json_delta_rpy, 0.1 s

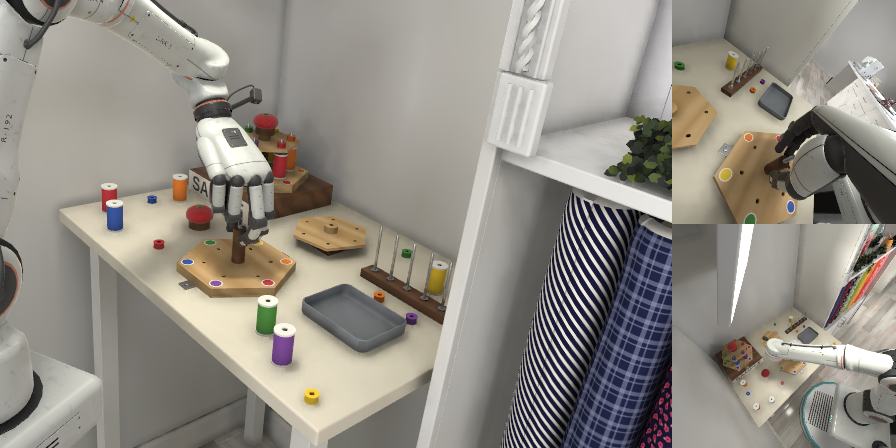R 533 -119 85, -1 2 -100, -47 -88 -1, 33, tips 21 39 177, 34 93 178, 9 94 178, -14 58 94, -31 56 84. Camera -412 -619 587, 86 30 -41, 37 -92 12

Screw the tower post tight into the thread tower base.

{"arm": {"position": {"x": -0.1, "y": 0.5, "z": -0.3}, "rotation": {"roll": 0.0, "pitch": 0.0, "yaw": 11.4}}}
